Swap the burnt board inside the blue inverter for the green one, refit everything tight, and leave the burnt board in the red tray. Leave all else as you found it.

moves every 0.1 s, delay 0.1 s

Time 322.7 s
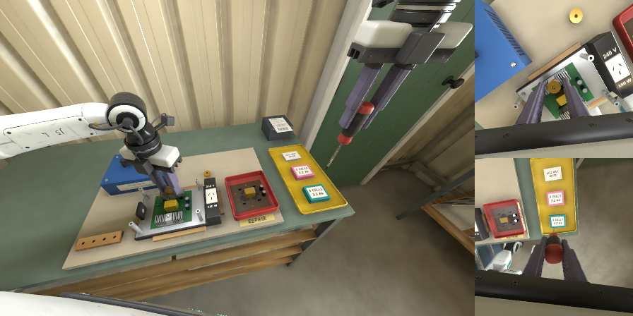C545 R564549326500600500600500495028e607504269 L447605319500600500599500487037e381538284 E508545

L500500500500442500500e500499500
L500500500500442500500
L500500500500442500500
L500500500500442500500
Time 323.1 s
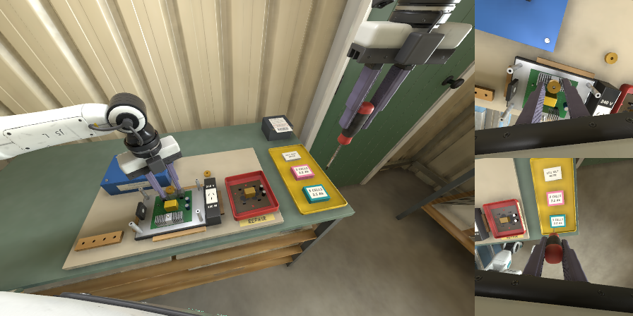C545 R564549326500600500600500495028e607504269 L447605319500600500573499569037e381538284 E508545

L500500500500446500463e501498501
L500500500499467500500
L500500500500489500500
L500500500500498500500
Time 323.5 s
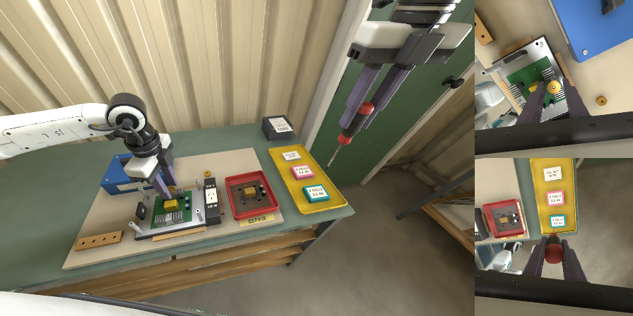C545 R564549326500600500600500495028e607504269 L447605319500600500508500600037e381538284 E508545

hold
hold
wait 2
L500500500500525500500
L500500500500550500500
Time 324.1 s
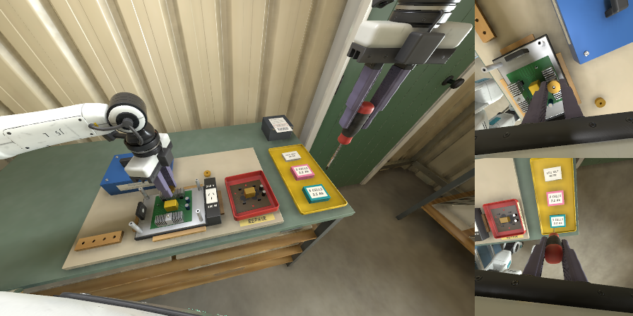C545 R564549326500600500600500495028e607504269 L447605319500600500507500600025e381538284 E508545

L500500500500557500500
L500500500500558500500
L500500500500558500500e499496500
L500500500500558500500
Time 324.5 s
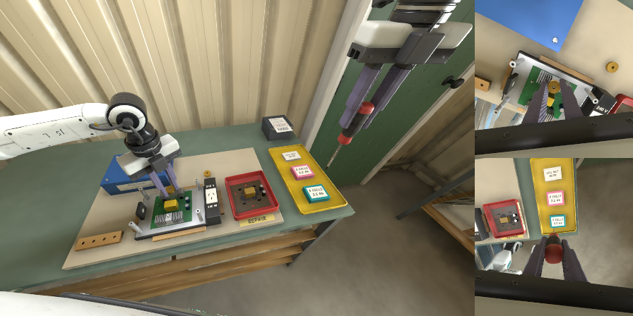C545 R564549326500600500600500495028e607504269 L447605319500600500577500563025e381538284 E508545

L500500500500558500500
L500500500500558500500
L500500500500558500500
L500500500500558500500
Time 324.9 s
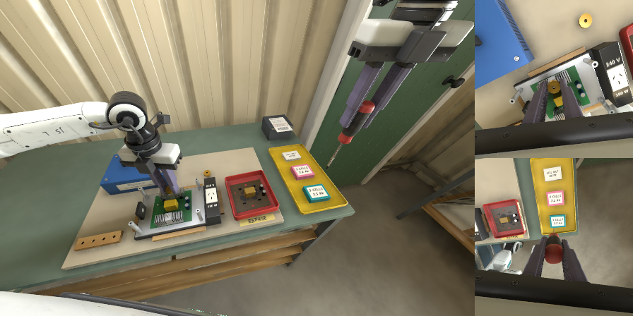C545 R564548326500600500600500495028e607504269 L447604319500600500598500480025e381537284 E508545

L500500500500558500500e498497499
L500500500500558500500
L500500500500558500500
L500500500500558500500
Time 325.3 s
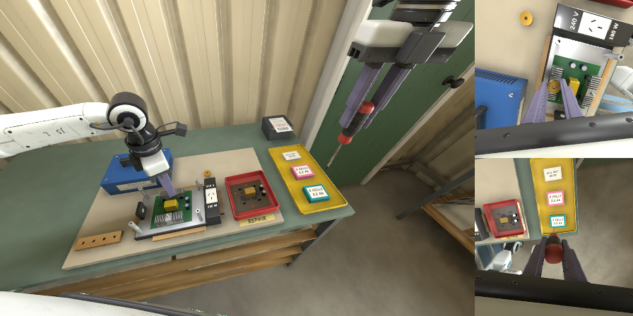C545 R564549326500600500600500495028e607504269 L447605319500600500536500407025e381537284 E508545

L500500500500558500500
L500500500500559500500e498497499
L500500500500559500500
L500500500500558500500
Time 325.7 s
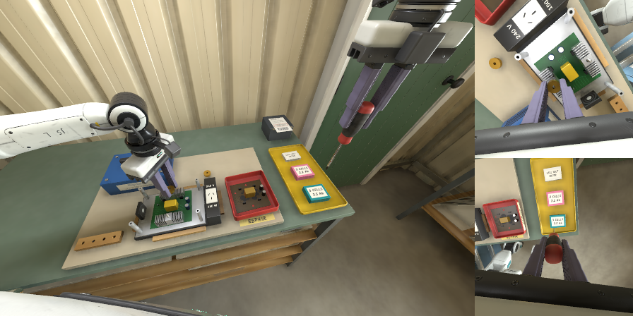C545 R564549326500600500600500495028e607504269 L447605319500600500460500408025e381537284 E508545

L500500500500558500500
L500500500500558500500
L500500500500558500500e500498500
L500500500500558500500
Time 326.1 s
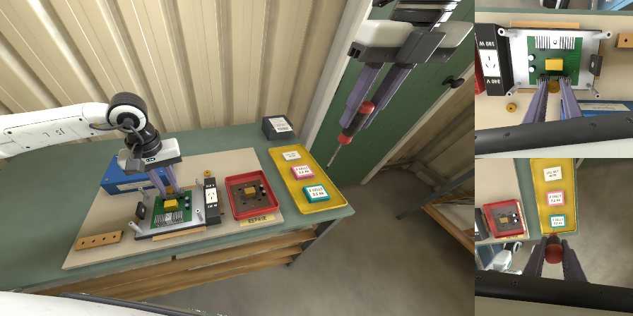C545 R564549326500600500600500495028e607504269 L447605319500600500404500473025e381537284 E508545

L500500500500558500500
L500500500500554500512
L500500500500533500500
L500500500500511500500
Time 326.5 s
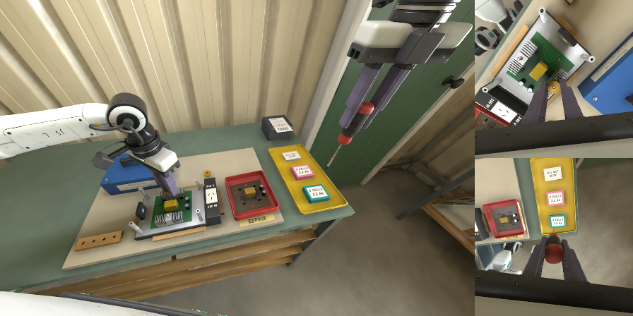C545 R564549326500600500600500495028e607504269 L447605319500600500417500556025e381537284 E508545

L500500500500502500500
hold
hold
L500500500500496500500
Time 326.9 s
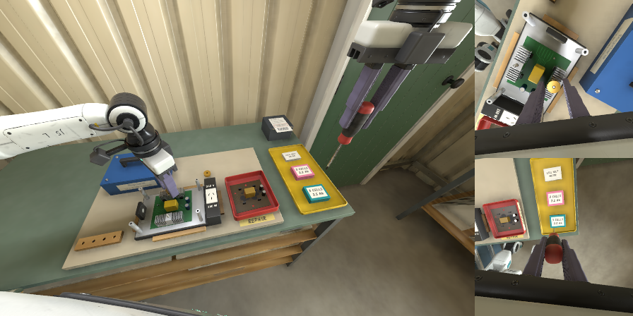C545 R564549326500600500600500495028e607504269 L447605319500600500424500564037e381537284 E508545

L500500500500475500500e501497501
L500500500500453500500
L500500500500444500500
L500500500500442500500
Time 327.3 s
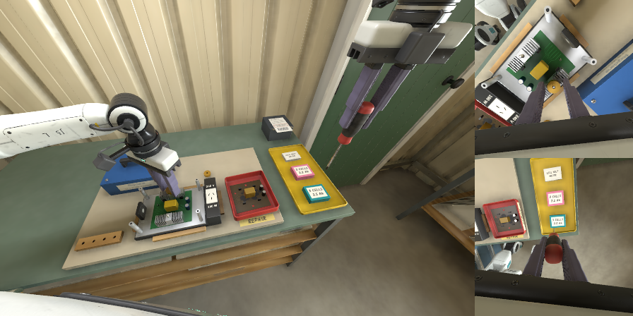C545 R564549326500600500600500495028e607504269 L447605319500600500405500532037e381537284 E508545

L500500500500442500500
L500500500500442500500e499498500
L500500500500442499500
L500500500500442499500
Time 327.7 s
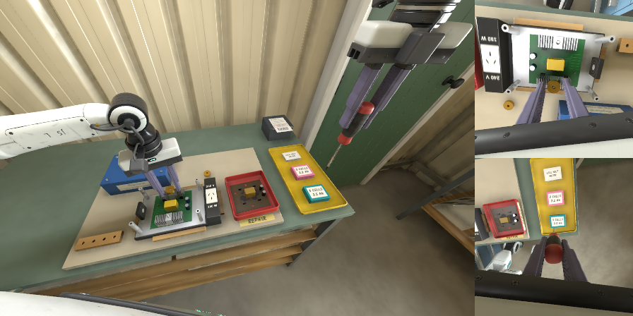C545 R564549326500600500600500495028e607504269 L447605319499600500422500438037e381537284 E508545

L500500499500442500500
L499500500500442500500
L500500500500442500500e500499500
L500500500500442500500
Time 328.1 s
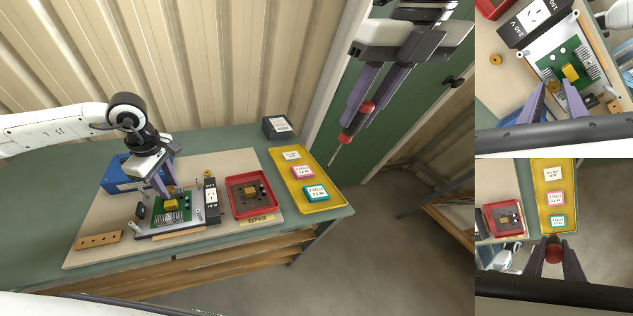C545 R564549326500600500600500495028e607504269 L447605319500600500499500400037e381537284 E508545

L500500500500442500500
L500501500500442500500e501499501
L500500500500442500500
L500499500500442500500
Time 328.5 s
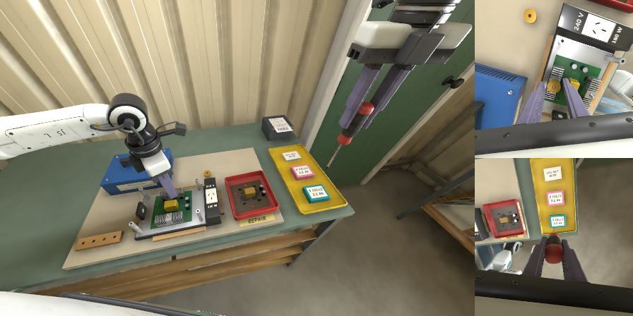C545 R564549326500600500600500495028e607504269 L447605319500600500577500436037e381537284 E508545

L500500500500442500500
L500500500500442500500
L500500500500442500500e500498500
L500500500500442500500
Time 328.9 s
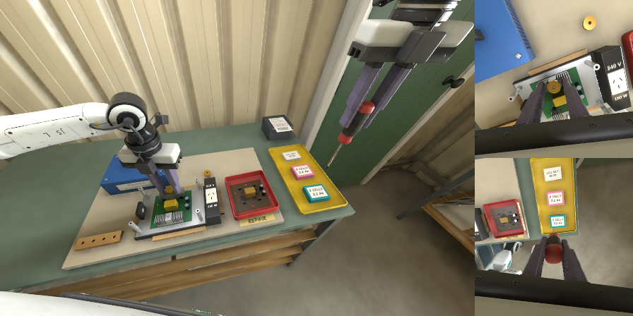C545 R564549326500600500600500495028e607504269 L447605319500600500600500509037e381538284 E508545

L500500500500442500500
L500500500500442500500
L500500500500442500500
L500500500500446500463e500499500
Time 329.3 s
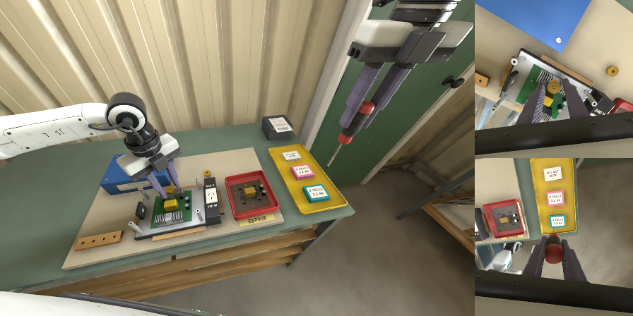C545 R564549326500600500600500495028e607504269 L447605319501600500556500583037e381538284 E508545

L500500500500466500500
hold
hold
hold
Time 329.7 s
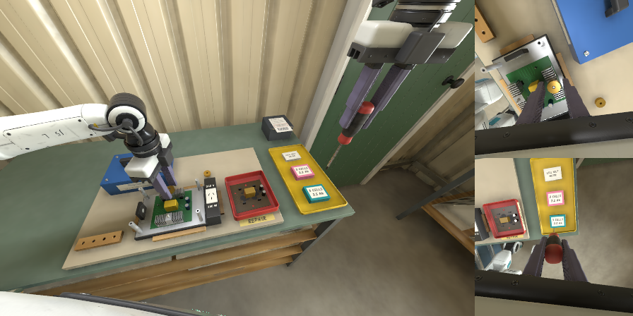C545 R564549326500600500600500495028e607504269 L447605319500600500507500600037e381538284 E508545

hold
L500500500500504500500
L500500500500523500500
L500500500500544500500
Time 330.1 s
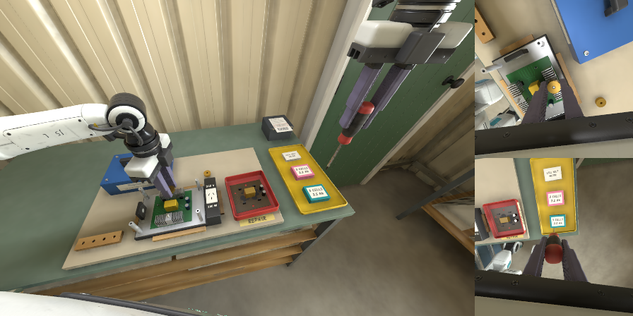C545 R564549326500600500600500495028e607504269 L447605319501600500509500600026e381538284 E508545

L500500500500553500500e501497501
L500500500500555500500
L500500500500555500500
L500500500500554500500
